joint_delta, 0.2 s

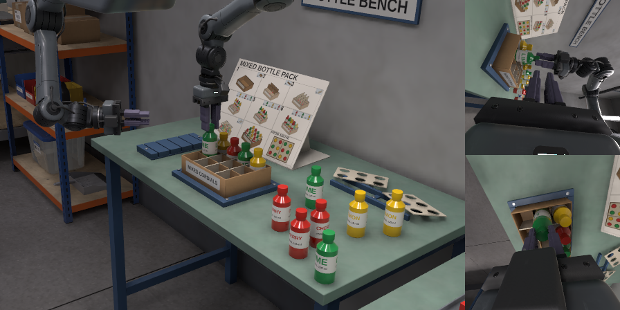R joints 72 -13 -117 73 -63 -11 87, 346 106 157, 0 0 -100, 100 0 0, 25. L joints -6 49 -96 80 81 31 -37, 200 236 170, 82 -57 0, 0 0 100, 14. Torso joints 669. Base. Camera -601 -1205 704, 58 73 -37, 79 -61 3

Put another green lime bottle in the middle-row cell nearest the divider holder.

R461499501458510479462490 L500499501497500501502500 T501 B500500500
